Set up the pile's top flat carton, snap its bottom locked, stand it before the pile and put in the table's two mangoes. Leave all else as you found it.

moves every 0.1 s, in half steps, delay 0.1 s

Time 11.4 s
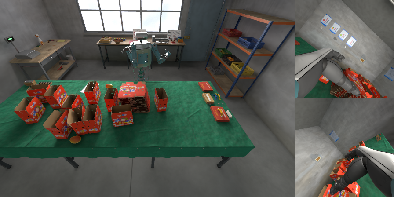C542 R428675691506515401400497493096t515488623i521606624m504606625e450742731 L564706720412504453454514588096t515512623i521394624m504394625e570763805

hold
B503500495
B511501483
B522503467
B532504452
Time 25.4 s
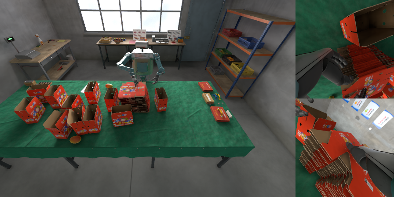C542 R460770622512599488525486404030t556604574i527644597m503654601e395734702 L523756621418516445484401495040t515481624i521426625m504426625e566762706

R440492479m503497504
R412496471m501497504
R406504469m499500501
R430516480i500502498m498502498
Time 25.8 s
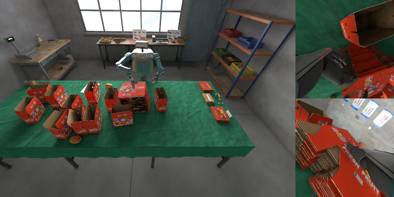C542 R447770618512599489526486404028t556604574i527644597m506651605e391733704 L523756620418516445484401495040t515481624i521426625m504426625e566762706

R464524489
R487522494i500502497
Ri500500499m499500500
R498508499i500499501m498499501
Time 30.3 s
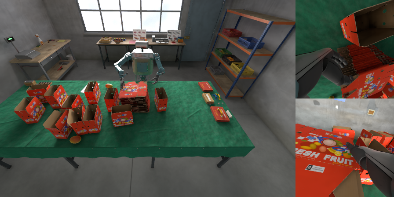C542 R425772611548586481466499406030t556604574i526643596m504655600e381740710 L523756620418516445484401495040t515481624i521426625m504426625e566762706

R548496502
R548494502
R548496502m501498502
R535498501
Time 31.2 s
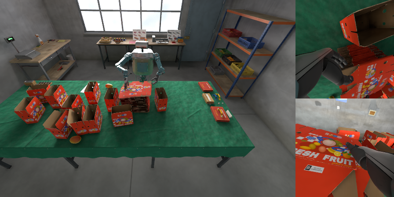C542 R439770611548586481466499406029t556604574i526643596m505653602e387739707 L523756620418516445484401495040t515481624i521426625m504426625e566762706

hold
R502502501
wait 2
R489472517 L490506478496500502500t500499500i500501500m500501500
R478442531502502497500 L479512454495500504500t500495500i500505500m500505500
R464432539511514483500 L472514443494500506500
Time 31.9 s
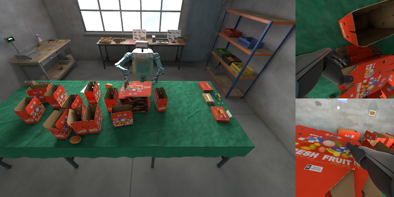C542 R438767614548586481466499406029t556604574i526643596m505652603e386739707 L522757617418514445485401497039t515480624i521426625m504426625e565762706

R459442538519526469500m499501499 L471514444494500506500t500496500i500505500m500505500
R460454534523534463500 L472514450495500504500t500496500i500505500m500505500
R462464530526536462500 L471510456495500504500t500496500i500505500m500505500
R464470527527536460500e474486519 L468506464t500496500i500505500m500505500
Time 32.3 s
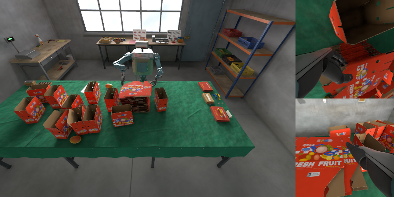C542 R430755621562576481450520416029t556604574i526643596m504653602e378735712 L516759606417509445489401500027t515475624i521433625m504433625e558757701

R467472526527536460500 L469504474t500496500i500505500m500505500
R470472521524536461500 L480502487t500496500i500505500m500505500
R472474518524536461500 L493502496t500496500i500505500m500505500
R475478513525536459500 Lt500496500i500506500m500505500
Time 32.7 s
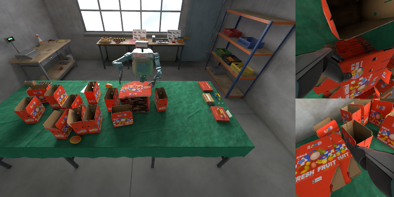C542 R424748626576559475440550437029t556604574i526643596m504653602e373733716 L510760602417508445490401501016t516470624i521439626m504440625e553752698

R476480511527536460500 Lt500496500i500506500m500505500
R478482510526536462500 Lt500495500i500506500m500505500
R479484508524536461500 Lt500499500i500502500m500501500
R477486507524536461500 Lt500492497i500506497m500502498
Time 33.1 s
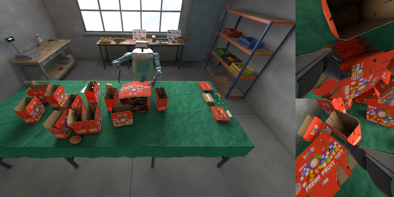C542 R419743628583542463446577465029t556604574i526643596m504653602e371733718 L511760602417508445490401501008t516467625i521444626m504444626e553752698

R475486506525536459500 Lt501484494i499510495m500504497
R476486504525536459500 Lt502479492i499514494m500506497
R479486503524536461500
R477488502526536462500 Lm500507497
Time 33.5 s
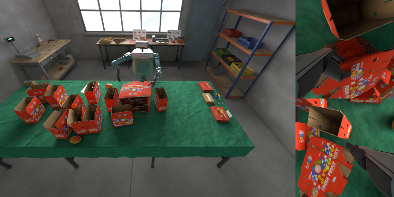C542 R414740629581526447466594493029t556604574i526643596m504653602e369734720 L511760602417508445490401501006t516465624i522445625m504444625e553752698

R477488502525534464500
R487492501515522476500
hold
R500500500
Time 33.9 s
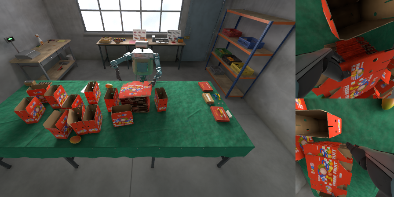C542 R411737628574517434487598512029t556604574i526643596m504653602e368734721 L511760602417508445490401501005t516465624i522445625m503445625e553752698

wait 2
Rt503498501i500499502
Rt518481511i499491510m500494506
Rt521453530i497483517m500479516
Rt500425543i495468523m500470519
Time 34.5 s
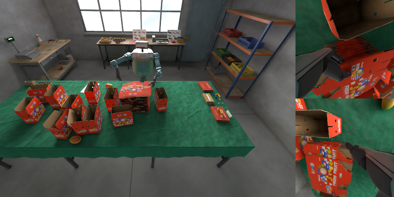C542 R410737628574517435487598511032t561599577i526641600m504652603e368734721 L511760602417508445490401501005t516465624i522445625m503445625e553752698

Rt457410539i496475516m500463515
Rt446429521i498482509m500474508
Rt456458504i499492504m500485503
Rt476481497
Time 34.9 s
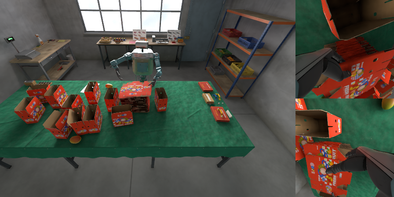C542 R411737628574517435487598511089t539506626i521610622m504611624e368734721 L511760602417508445490401501005t516465624i522445625m503445625e553752698

Rt491492498
Rt496500500i500497501m500499500
Rt498508501i500489501m500494500 L501496503500500504500
Rt499511501i500484501m500488500 L501492506495500511500
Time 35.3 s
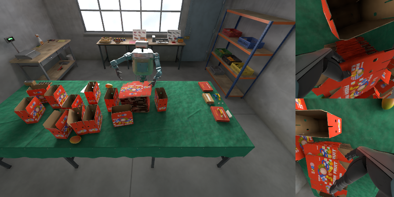C542 R411737628574517435487598511096t516488623i521606624m504606625e368734721 L511760602417508445490401501005t516465624i522445625m503445625e553752698

Rt499512500i500487500m500488500 L501490506492500516500
Rt500511500i500488500m500488500 L501488506491500518500
Rt500511500i500487500m500488500 L502486508491500518500
Rt500513500i500489500m500488500 L502486508491500518500
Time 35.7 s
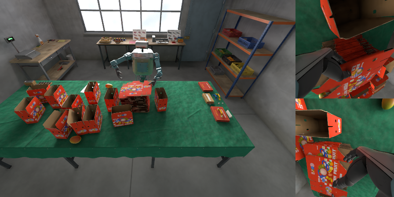C542 R411737628574517435487598511072t515503624i521588625m504592625e368734721 L511758603417497445500400505006t515466624i522446625m503445625e554756700

Rt500511500i500495500m500488500 L501488510490500520500e513526517
Rt500502500i500498500m500499500 L501488513490500520500e521526520
Rt500507499i500493499m500498499 L502490520491500518500e518532523
Rt500502500i500499500m500497500 L500490526491498518500e512538526
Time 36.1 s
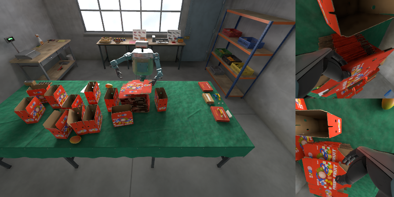C542 R411737628574517435487598511049t515515625i521578625m504579625e368734721 L511755605418483445513402512006t515467624i522447625m503445624e556761703

Rt500506499i500497500 L499490532491498518500
Rt500499500i500503500m500499500 L500490538491500518500
Ri500502500m500499500 L501492540491500518500
L501490540491498518500
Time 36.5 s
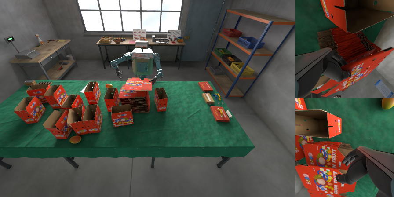C542 R411737628574517435487598511042t515519624i521575625m504577625e368734721 L511752611422470446524405518006t515467624i522447625m503445624e558770710

L500492531493498512500
hold
hold
Lt503478492m501505498
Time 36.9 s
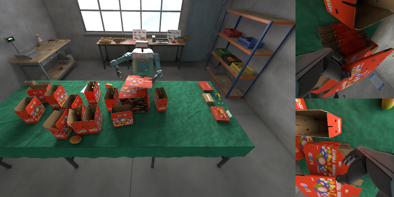C542 R411737628574517435487598511044t515517624i521577625m504576625e368734721 L512750618425461446531408523006t515467624i522447625m503445624e559776715

hold
R505502496t500503500i500497500m500497500
R525504478492498505500t500505500i500496500m500495500
R547508459486496510500i500496500
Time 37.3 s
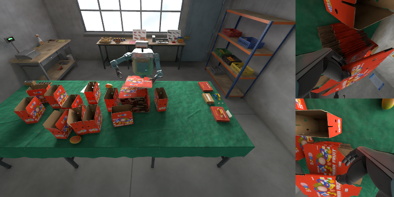C542 R411738628574517435487598511043t515518624i521576625m504576625e368734721 L511750617425461446531408523006t515467624i522447625m504445624e558776715

R558510449484496511500t500504500i500496500m500495500e535502467
R559508452484498511500t500503500i500496500e535498467
R552506455485498509500t500503500i500496500
R546504460490498505500t500503500i500499500
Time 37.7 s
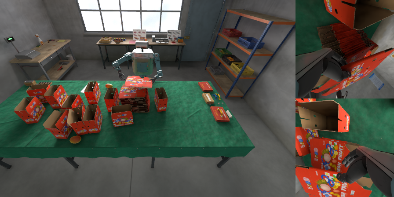C542 R422739619574516435479598500032t515523624i521571625m505570625e375735714 L511750617425461446531408523006t515467624i522447625m504445624e558776715

R541502464t501510498i500495499m500497499
R538500470499502502500t500501500i500499500m500499500
R537500471t500506498i500495499m500497499
R532498475t499496501i500502501m500501501 Lt504478492
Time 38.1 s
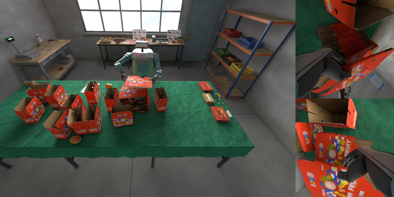C542 R431740611574515435477597496023t516529623i521566625m505567625e383734708 L511750617425461446531408523006t515467624i522447625m504445624e558776715

R518500486
R506500494
hold
hold
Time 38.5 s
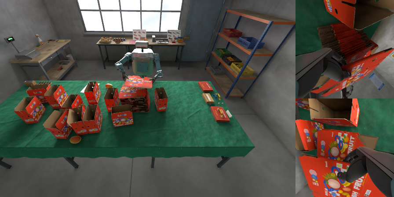C542 R435740607574515434476597496027t515526624i521568626m505568626e388733705 L511750617425461446531408523006t515467624i522447625m504445624e558776715

Rt500501500i500499500m500499500
Rt500505500i500494500m500495500
hold
Rt500505500i500494500m500494500
Rt500504500i500494500m500494500
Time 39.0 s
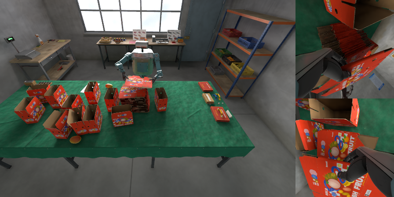C542 R435740607574515434476597496020t515529624i521564626m505564626e388733705 L511750617425461446531408523006t515467624i522447625m504445624e558776715

Rt500504500i500494500m500494500
Rt500504500i500494500m500494500 Lt505477491
Rt500504500i500494500m500494500
Rt500499500i500498500m500497500
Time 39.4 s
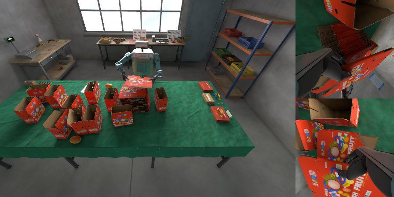C542 R435740607574515434476597496009t515533624i521557626m505557626e388733705 L511750617425461446531408523006t516467624i522447625m504445624e558776715

Rt501507497i500495497m500498498
Rt501515495i500491496m500497497
Rt502520493i499489495m500495497 Lm500504499
hold
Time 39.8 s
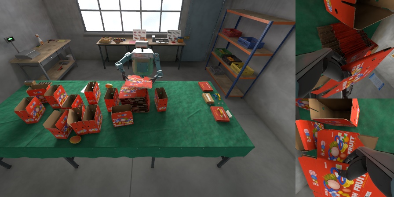C542 R435740607574515434476597496006t515534624i521555625m504556625e388733705 L511750617425461446531408523006t516467624i522447625m504445624e558776715

Ri499488495
Rt502517494
hold
hold
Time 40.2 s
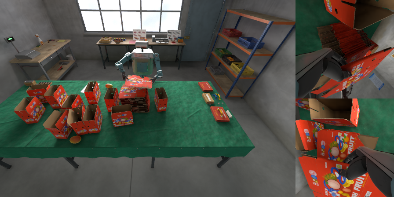C542 R435740607574515434476597496005t515535624i521555625m504556625e388733705 L511750617425461446531408523006t516467624i522447625m504445625e558776715

hold
hold
hold
R497500501
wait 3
B499500500
B493500500
B483501500
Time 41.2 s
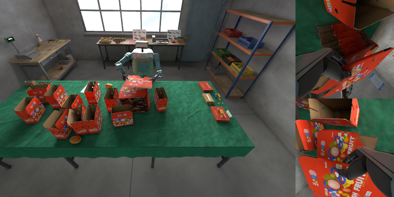C542 R435740608574515435476597496005t515535624i521555625m504556625e387733705 L511751618425461446531408523006t516467624i522447625m504445625e558776715

R500496504 L501498506499500502500 B472501500
B462501500
B454502500
B447502500
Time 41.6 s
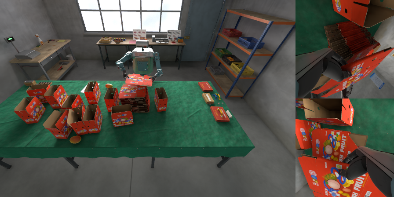C542 R436740621574515435476597496005t515535624i521555625m504556625e388733717 L512751631425461447532408523006t516467624i522447625m504445625e559776727

B441502500
B437503500
B435503500
B436503501
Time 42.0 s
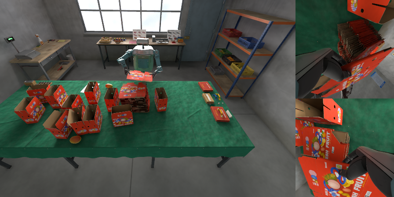C542 R438740648574515434476597496005t515535624i521555625m504556625e390733742 L514750658425461447532408523006t516467624i522447625m504445625e561776752

B438502501
B441502500
B447502500
B454502500
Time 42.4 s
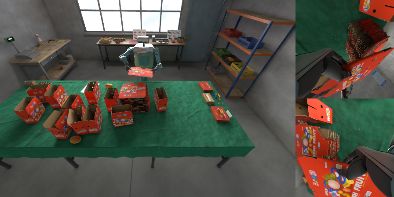C542 R440740676574515435476597496005t515535624i521555625m504556625e392733770 L516750686425461446532408523006t516467624i522447625m504445625e563776780

B463502500
B473501500
B483500500
hold
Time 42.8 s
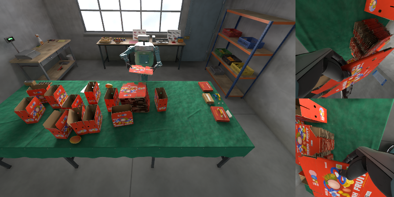C542 R441739691574515435476597496005t515535624i521555625m504556625e393733787 L517750701425461446532408523006t516467624i522447625m504445625e564776798

hold
hold
hold
hold
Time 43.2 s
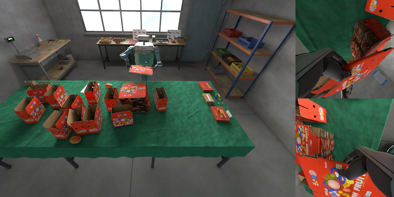C542 R441740691574515435476597496005t515535624i521555625m504556625e393733789 L517751701425461446532408523006t516467624i522447625m504445625e564776799

hold
hold
R495532523502500501500 L494534525503500502500
R490562546505500503500 L488568549505500503500
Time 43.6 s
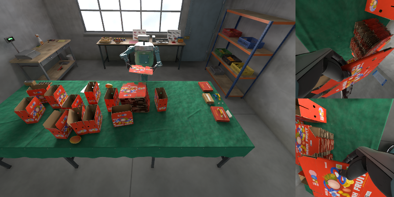C542 R441740691574515435476597496005t515535624i521555625m504556625e393733789 L517751702425461446532408523006t516467624i522447625m504445625e564776799

R486578557507500504500 L483586560504500505500
R487578555506498501500 L484584559504500505500e505550571
R487580555508498503500 L486586560507500504500e512542571
R487578555507498504500 L486584560507500504500e514536572
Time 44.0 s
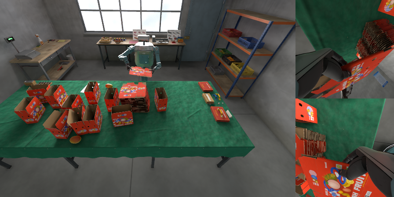C542 R438757703574520436474597500005t515535624i521555625m504556625e384742797 L514769714426462444534408519006t516467624i522447625m504445625e564787812

R487576555507500504500 L484584559506500506500e505532571
R487578555507500504500 L484586559505500503500e496530571
R488578554505498503500 L486584560505500503500
R488578554506498501500 L486584560507500504500
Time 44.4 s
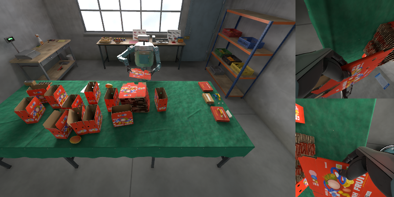C542 R435773715573525437471596504005t515535624i521555625m504556625e376748806 L511787726427463442536408515006t516467624i522447625m504445625e565794827

R487578555508500503500 L484584559506500506500e508512562
R488578554507500504500 L484584559505500503500e513508558
R490576550507498504500 L487582555505500503500
R490572543e485510531 L486578548505500503500
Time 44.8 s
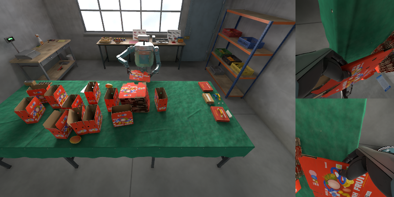C542 R433790726573529438469595509005t515535624i521555625m504556625e371753815 L508805739428463441538408511006t516467624i522447625m504445625e565797840

R492566528503500502500e492510521 L490570531e491504525
R497562517 L494562517502500501500e503500507
R500558507 L500558507502500501500e500500496
R501554503 L499552502e491502492
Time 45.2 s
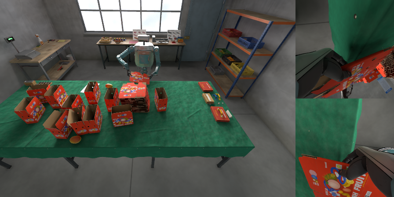C542 R431804731573531439468594510005t515535624i521555625m504556625e370756820 L506819745429464440539408509006t516467624i522447625m504445625e564798846

R500544500 L498542499e493500489
R500534500 L498532499e503498488
R500518500 L500518500e505498492
L500506500
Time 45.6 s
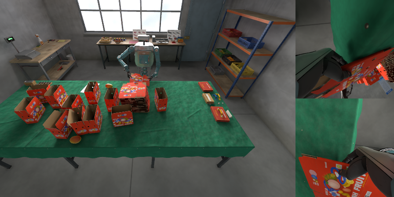C542 R431812732573531439468594510005t515535624i521555625m504556625e371759821 L506828745429464440539408509006t516467624i522447625m504445625e564798844

R500500500
hold
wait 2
L505502503t503482493i498509496m500503499
L511502509t501494499i499503499m500501500
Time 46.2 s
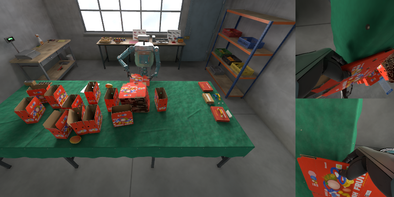C542 R431813732573531439468594510005t515535624i521555625m504556625e372759821 L506828745429464440539408509006t516467624i522447625m504445625e564798844

L526504519t500501500i500499500m500499500
L545506530t501501500i501499500
L557510541t501501500i501499500m500499500
L559508542497500498500t501502500i500498500m500498500
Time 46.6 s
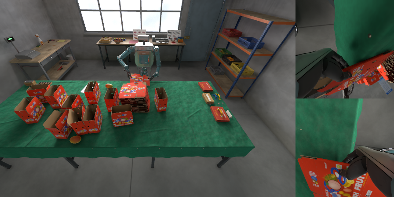C542 R431813732573531439468594511005t515535624i521555625m504556625e372760821 L512829749429464440539408508010t515469625i522445625m504443625e567798847

L558496532490506486500t500505500i500493500m500494500
L553484517481512474500t500510500i500487500m500488500
L540474499475516465500t499513500i500483500m500486500
L526468488472518461500t500515500i499481500m500485500
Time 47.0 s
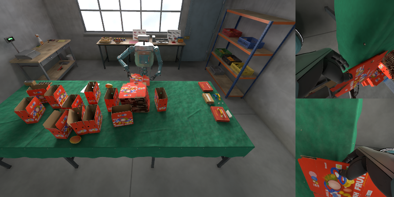C542 R431813732573531439468594510005t515535624i521555625m504556625e372759821 L524828755421469447528405515026t516476625i522435625m504434625e575795854

L519464481471518460500t500517500i499482500m500484500
L518464478469518459500t500518500i499482500m500482500
L518464478471518460500t500518500i500483500m500480500
L515464479472518459500t500517499i500484500m500481500
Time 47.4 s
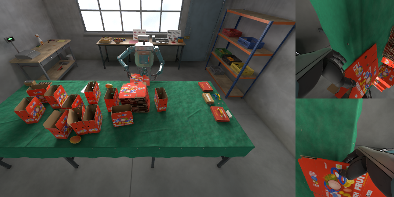C542 R431813732573531439468594510005t515535624i521555625m504556625e372759821 L527821752408484463502406534070t515497625i521411626m504413626e584791850

L513464480472518459500t500512498m500484500
L512464477471518460500i500492498
L509464475471518460500
L503466473471518460500i500497499
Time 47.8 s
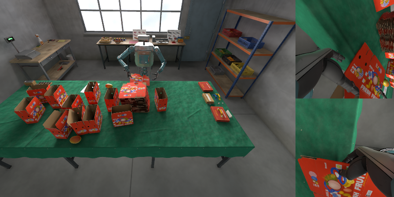C542 R431813732573531439468594510005t515535624i521555625m504556625e372759821 L530814748403507477482418554096t515511623i521398625m504394626e591787844

L492470467472518459500
L484474462472518459500
L472476454471518460500
L462478448471518460500
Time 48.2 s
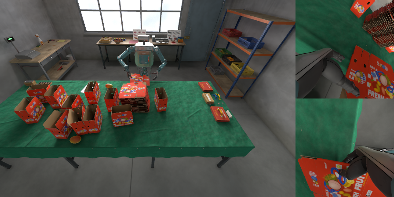C542 R431813732573531439468594510005t515535624i521555625m504556625e372759821 L528809741406532486468439573096t515512623i521395624m504394626e593784835

L453482442472518459500
L450484440472518459500
L449484442471518460500
L449482442471518460500
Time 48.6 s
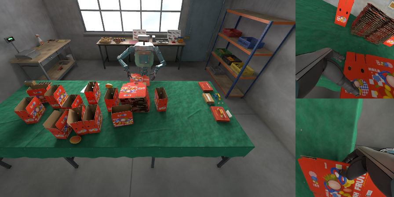C542 R431813732573531439468594511005t515535624i521555625m504556625e372759821 L519806729418556489465467588096t515512623i521395624m504394626e586783822

L449484442471518460500
L449486442469518459500
L450488445469518459500
L449492449472516459500
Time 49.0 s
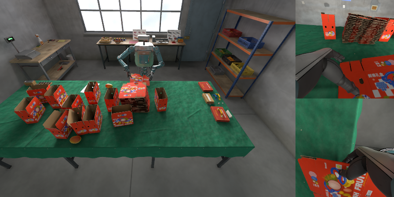C542 R431813732573531439468594510005t515535624i521555625m504556625e372759821 L509804716436575484473497596096t515512623i521395624m504394626e576780809

Rt503517494m500494497 L448506455471516460500
L449520461471518460500
L454532469472518461500
L458534476476514466500
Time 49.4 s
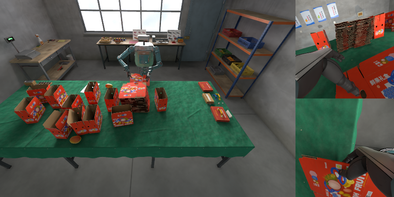C542 R431813732573531439468594510005t515535624i521555625m504555625e372759821 L499806707457587474488523597096t515512623i521395624m504394626e564777800

L472524487484508480500
hold
L500502500
hold
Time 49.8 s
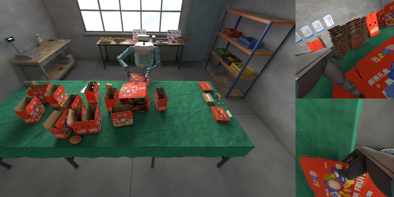C542 R431813732573531439468594510005t515535624i521555625m504555625e372759821 L494811704467589468497533594096t515512623i521395624m504394626e558777798

hold
L500514504504498500500
L497528508507496500500
L497530505506496499500e491502499
R501500498 L496524500e492498497
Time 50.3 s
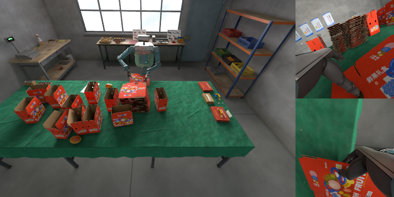C542 R431813732573531439468594510005t515535624i521555625m504555625e372759821 L494814705467589470495531595096t515512623i521395624m504394626e557778799

R501500491 L499514487
R500500481 L499504478
R500500467 L499498464497500501500
R500500455 L498498454
